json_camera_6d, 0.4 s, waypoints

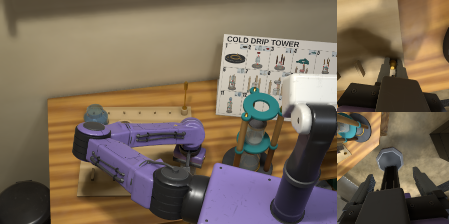R 424 81 1247, -2 67 74, 96 22 -17, 94. L 65 201 1650, -2 67 74, 95 25 -20, 17. Base. Camera 1377, 2 -67 -74
{"right": {"position": [0.424, 0.081, 1.247], "rotation": [0.281, -0.707, 0.649, 0.960, 0.221, -0.174], "gripper": 0.094}, "left": {"position": [0.065, 0.201, 1.650], "rotation": [0.323, -0.698, 0.639, 0.946, 0.253, -0.202], "gripper": 0.017}, "base": [0.000, 0.000, 0.000]}

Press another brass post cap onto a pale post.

{"right": {"position": [0.424, 0.081, 1.247], "rotation": [0.281, -0.708, 0.649, 0.960, 0.221, -0.174], "gripper": 0.094}, "left": {"position": [0.066, 0.171, 1.617], "rotation": [0.322, -0.699, 0.638, 0.946, 0.252, -0.202], "gripper": 0.007}, "base": [0.000, 0.000, 0.000]}
